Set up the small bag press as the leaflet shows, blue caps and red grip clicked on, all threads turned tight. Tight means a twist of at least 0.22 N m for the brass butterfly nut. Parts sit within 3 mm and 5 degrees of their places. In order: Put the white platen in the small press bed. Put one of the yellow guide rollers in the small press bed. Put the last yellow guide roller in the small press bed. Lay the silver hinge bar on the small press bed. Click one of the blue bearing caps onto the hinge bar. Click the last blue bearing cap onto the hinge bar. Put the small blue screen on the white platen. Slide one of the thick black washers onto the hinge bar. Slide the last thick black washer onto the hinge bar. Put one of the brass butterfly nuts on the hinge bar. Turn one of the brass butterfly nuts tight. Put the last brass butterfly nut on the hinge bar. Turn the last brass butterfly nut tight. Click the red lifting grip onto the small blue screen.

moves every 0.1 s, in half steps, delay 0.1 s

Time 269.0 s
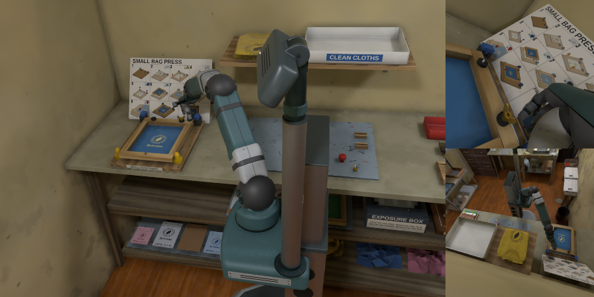C535 R440727644497600508463492593035t516515612i515586623m506544574e486643538

R525482407514486494500t500507498i501485495m500500499
R528494398513486493500t500504499i500496493m501500500
R530498394514486491500i501492486m500500501
R530498394514484491500i501496489m500500501
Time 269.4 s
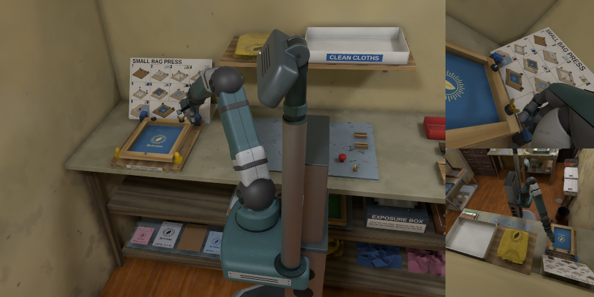C535 R445722627499598519454483587024t516522607i516578619m506544574e491631523

R530498394514484491500i501493493
R531500397512486490500t501507497i500494500m500500498
R534500400512486490500t502520492i503483491m500500497
R532500408511488492500t500501499i501494497m500500499
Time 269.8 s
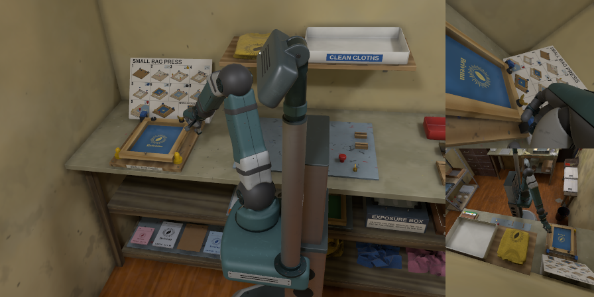C535 R452722605502596530444477580019t516524606i517572609m506544574e498623505

R527502417510490494500t500493502i500504500m500500501
R522502432509490496500i498509504
R517502446507492495500t500493502
R512500463505494496500
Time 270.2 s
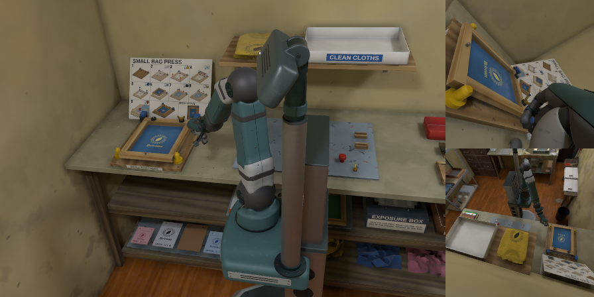C535 R458722588504592538437473573017t517525605i517570607m506544574e504620491

hold
hold
R499500502
hold
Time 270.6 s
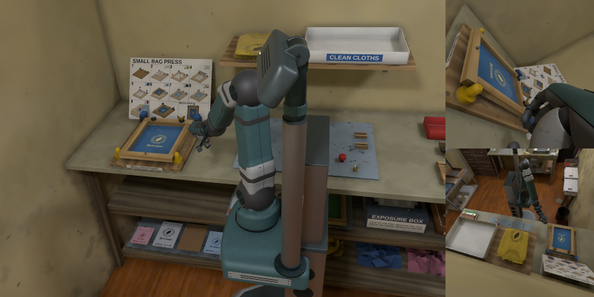C535 R459722583505591540434473570020t517522606i517571607m506544574e506619487

hold
B496500500
B489500500
B481500500
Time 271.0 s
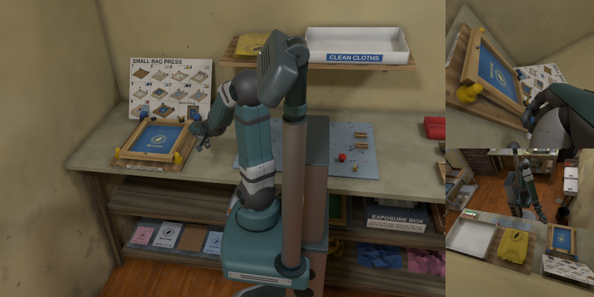C535 R460722583505592540434473570020t517522606i517571607m506544574e506619487

B473500500
B466500499
B460500499
B454500499
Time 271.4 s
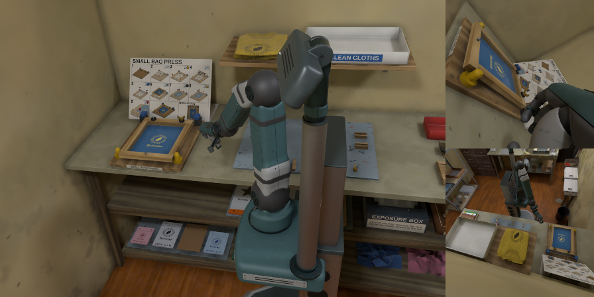C535 R472722580505592540435473571020t517522606i517571607m506544574e516619485

B448500499
B442500499
B437500499
B434500499
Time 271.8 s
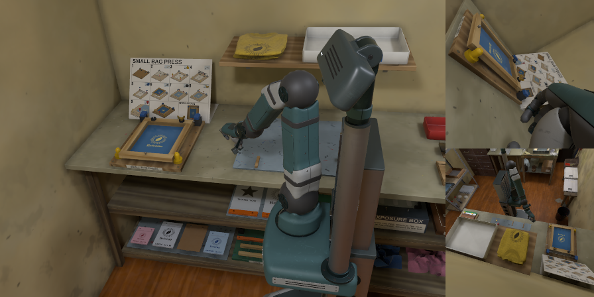C535 R494722576505592540435473571020t517522606i517571607m506544574e537619480

B431500498
B428500498
B426500498
B425500499
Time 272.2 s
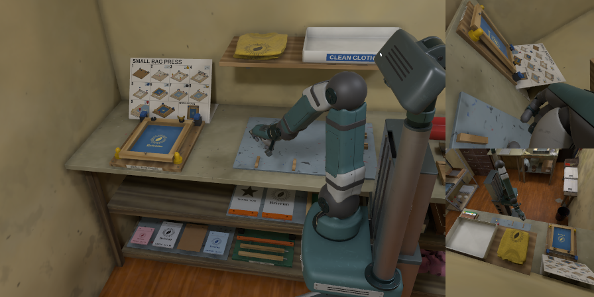C535 R523722569505592540435473571020t517522606i517571607m506544574e565619474

B425500499
B426500498
B428500498
B430500498
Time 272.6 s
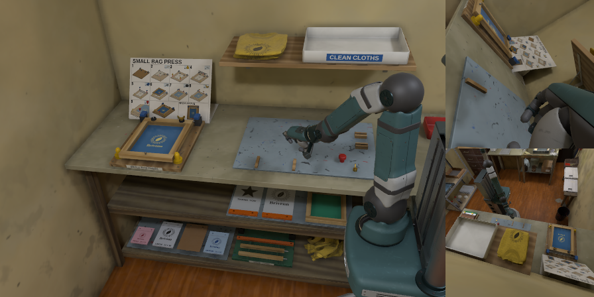C535 R554722562505592540435473571020t517522606i517571607m506544574e596619466

B433500499
B436500499
B441500499
B445500499
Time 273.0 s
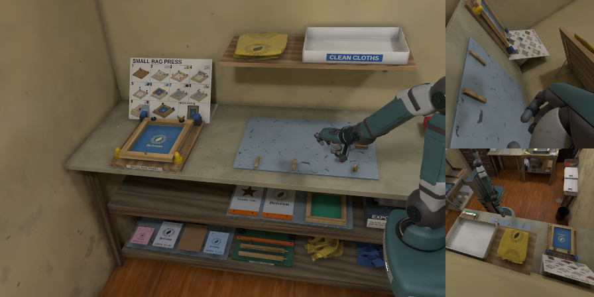C535 R582722556505592540436473571020t517522606i517571607m506544574e624619460

B451500499
B458500499
B464500499
B471500499
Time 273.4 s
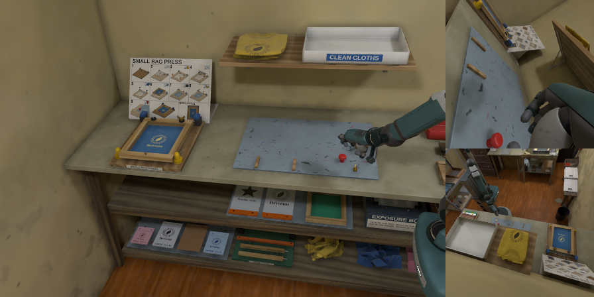C535 R601722552506592540436473572020t517522606i517571607m506544574e644619455

B478500500
B486500500
hold
hold
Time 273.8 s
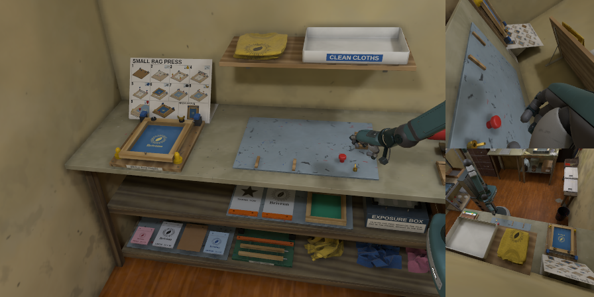C535 R610722550506592540436473572020t517522606i517571607m506544574e654619453

hold
hold
hold
R498516508497496494500
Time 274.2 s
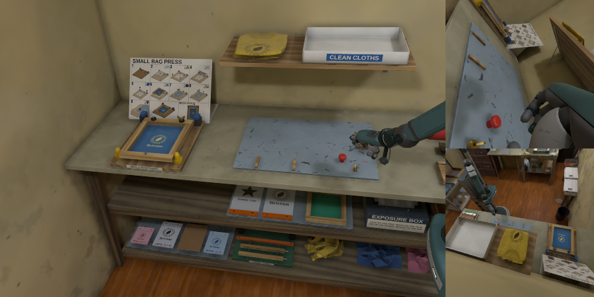C535 R609722550506592540436473572020t517522606i517571607m506544574e654619453

R494534515493492487500
R493548523490490481500
R493552526489488478500
R494550524490488481500
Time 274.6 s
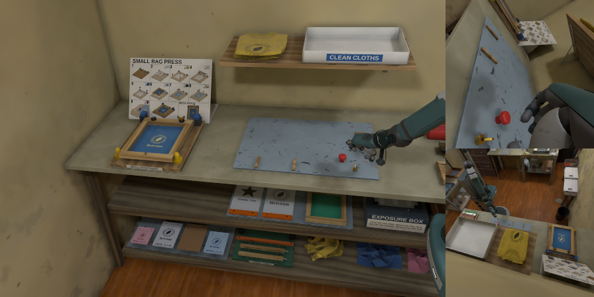C535 R609729553513593535430484569020t517522606i517571607m506544574e651620460

R494542520490490484500
R495532513493492487500
R497524510496494491500
R499514506
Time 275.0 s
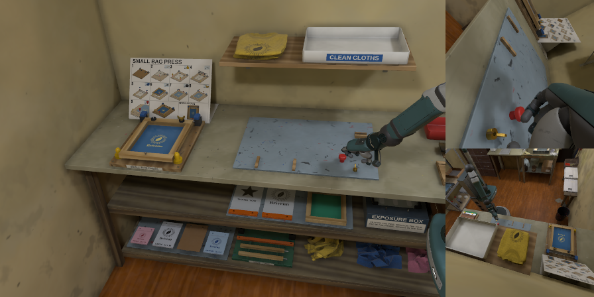C535 R608738557521593531424496565020t517522606i517571607m506544574e646623471

hold
R500500500500500500500
hold
R499502502
R500514500
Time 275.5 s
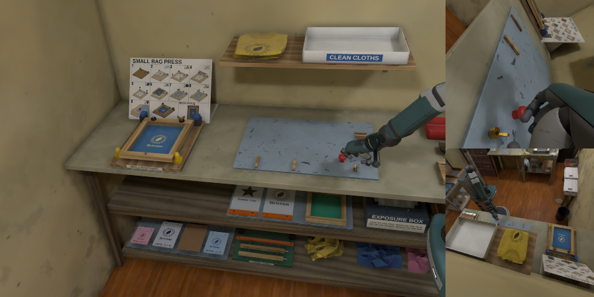C535 R608739557522593530423497564020t517522606i517571607m506544574e645623473

R500530500
R500540500
R499542502498500499500
R500534500
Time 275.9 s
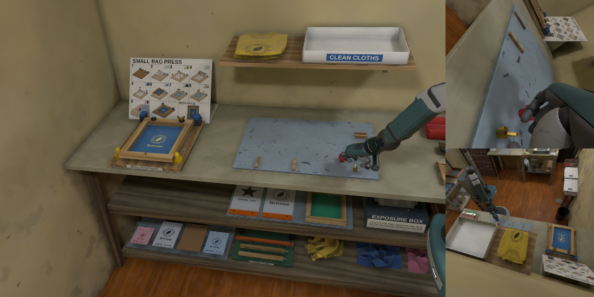C535 R608744558522593530423497564020t517522606i517571607m506544574e643625477

R498524499
R498514499
R500504500
hold
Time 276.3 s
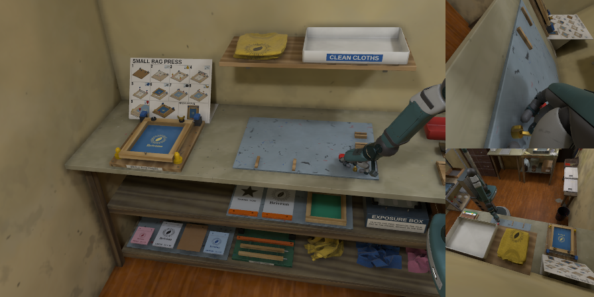C535 R608750558522593529423498564020t517522606i517571607m506544574e641627481

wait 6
Rt500505500i500495500
hold
hold
Ri500495500
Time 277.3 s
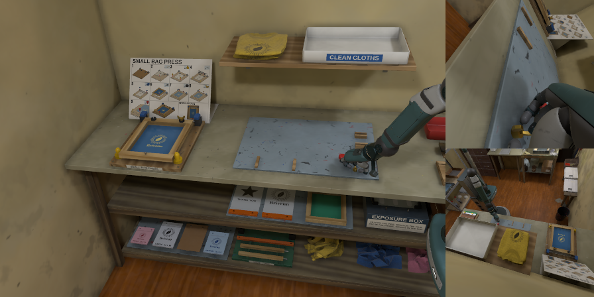C535 R608749558522593530423498564015t517526606i517567608m506544574e641627481

Rt500502500
Rt500497500i501495500
R502502501i501495500
Ri501495500
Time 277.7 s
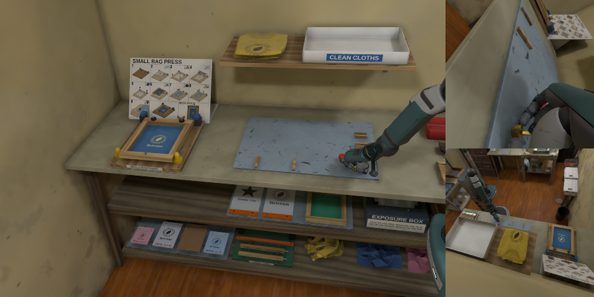C535 R608749558522593530423498564012t517526606i518563608m506544574e641627481

Ri500495500
Ri500495500
Ri500495500
Ri501495500
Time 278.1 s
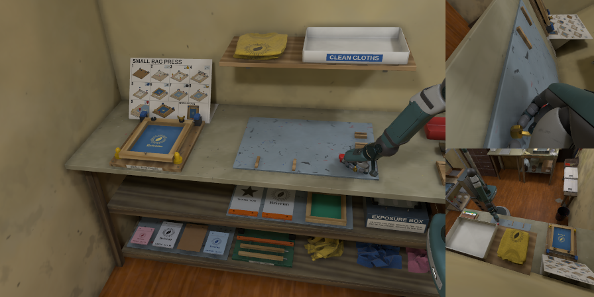C535 R608749558522593530423498564012t517524606i518558608m506544574e641627481

Ri501495500
Ri501495500
Ri500498500
Rt500503500i500499499
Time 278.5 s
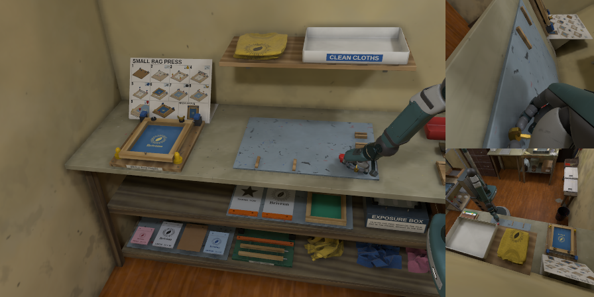C535 R608749558522593530423498564010t517524606i519554608m506544574e641627481

Rt500505499i500497498m500500497
Rt501506499i501496498
R505496498m500500497
R513488496500502500500t500504499i501494498m500500497
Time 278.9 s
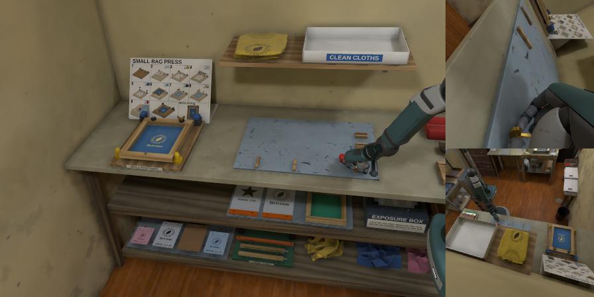C535 R608749558522593529423498564006t517528606i519554607m506544571e641627481

R518490496500504500500t500503499m500500497
R517502498500504500500t499500499i500495498m500500497
R512510499i500496498m500500497
R504508500i501496498
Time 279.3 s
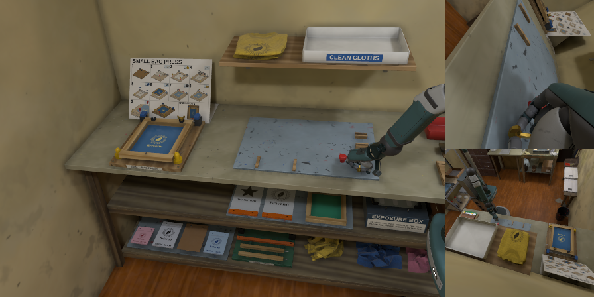C535 R611749557523593529425498566005t517528607i519554608m506544568e643626480

hold
Ri501496498
Rt500502499m500500499
Rt500501500i500498499
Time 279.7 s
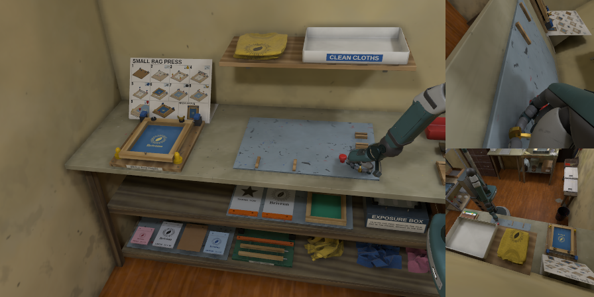C535 R611749557523593529425498566006t517528606i519553608m506544566e642626480

Rt501500500i500500501m500500501
Rt500497500i500502500m500500501
Rt499495500i499505500
Rt498491501i498517500m500500502
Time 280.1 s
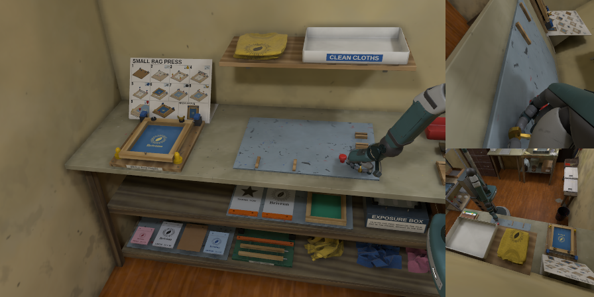C535 R611749557523593529425498566008t517526607i519554608m506544566e643626480

Rt498490500i497521499m500500505
Ri497520499m500500505
Ri499508499m500500505
R500492500t500498500i500499501
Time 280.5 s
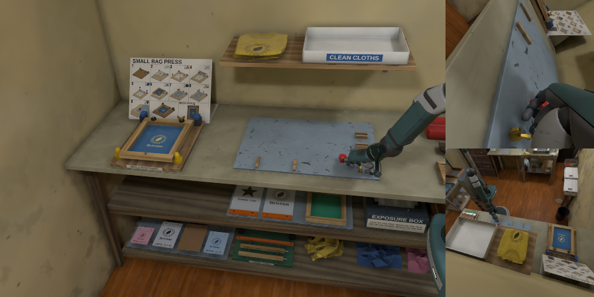C535 R611749557523593529425498566028t515517607i516576607m506544571e642626480

R500478500t501499500i501495501m500500502
R500464500504500502500t501502500
R501454498507500504500t501506499i500498500m500500501
R501456498509500505500
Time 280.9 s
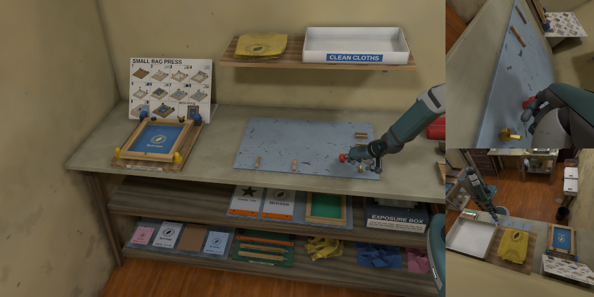C535 R611744557522593530425497566026t516517607i517572608m506544574e644625477

R501462498507500504500t501505500
R500476500505500503500
R500488500
hold
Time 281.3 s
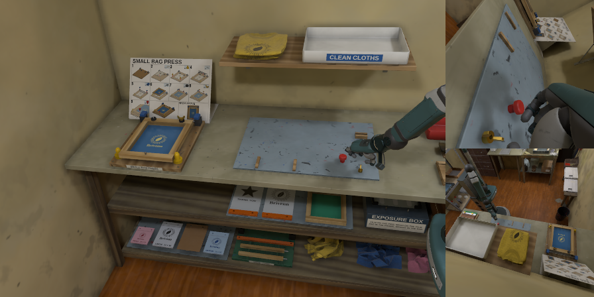C535 R611737557520591535425492566021t517522607i517572608m506544574e647622470

hold
hold
R503492499499506506500
R505482496500514513500
R506472489501520521500
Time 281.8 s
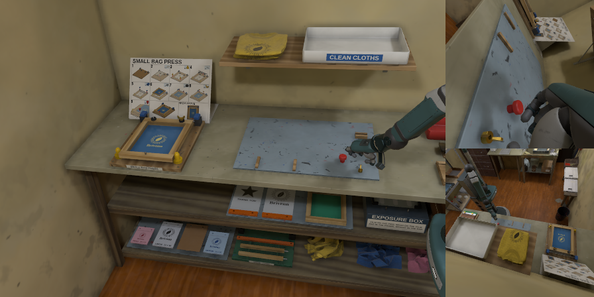C535 R611737557520592534426491567020t517522607i517572608m506544574e647622469

R506466488501522525500
R506462488499524529500
R506464488499524529500
R507466490498522526500
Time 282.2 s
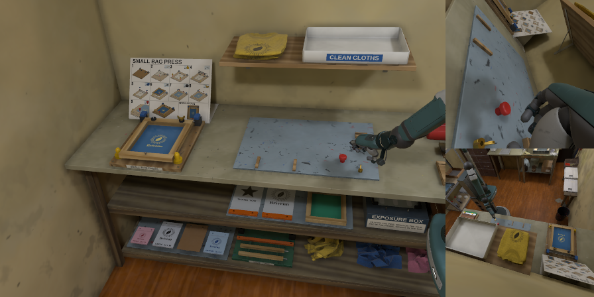C535 R612730554508594532440479577020t517522607i517572608m506544574e650620462

R507472490498518521500
R506476492500514518500
R504482493502512514500
R502490496500506509500
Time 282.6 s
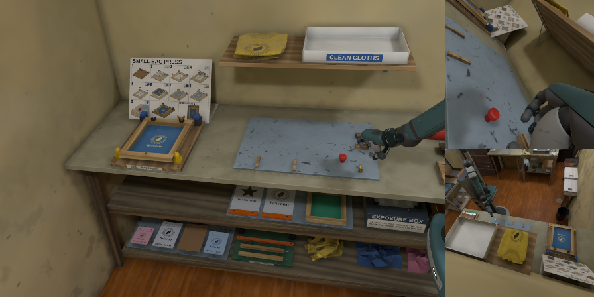C535 R613724552497595531456471585020t517522607i517572608m506544574e653619455

hold
hold
R499516506493500496500
R497532510486500493500
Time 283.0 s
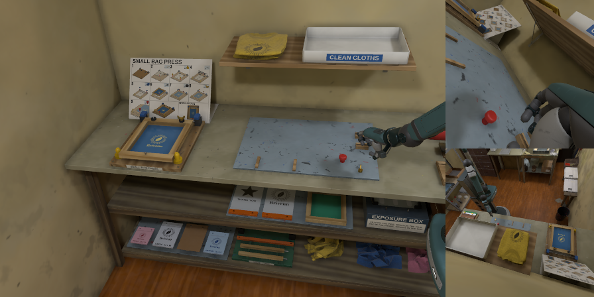C535 R613723552494595531459469586020t517522607i517572608m506544574e654619453

R494548512478498491500
R494552512476498490500
R494548511478498491500
R496542512480498490500
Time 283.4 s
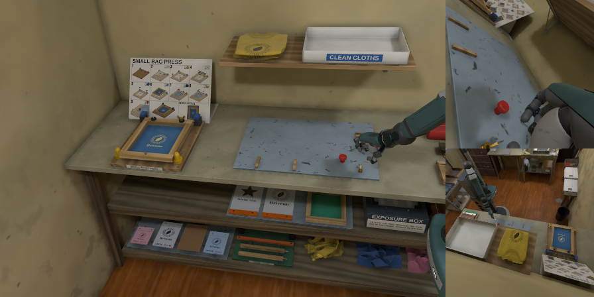C535 R612731553500598518457484589020t517522607i517572608m506544574e650621463

R498532508486498493500
R497524505489500494500
R498512504
R499504502498500499500
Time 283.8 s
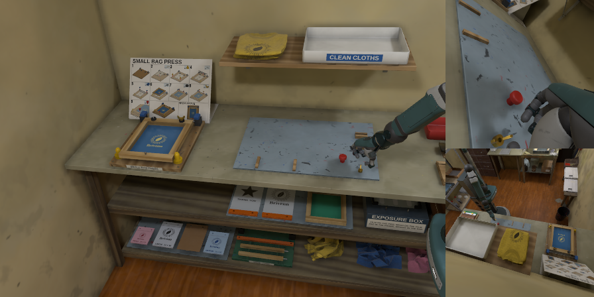C535 R612739555505600506456497590020t517522607i517572608m506544574e647623471

hold
hold
R500514500
R501532498
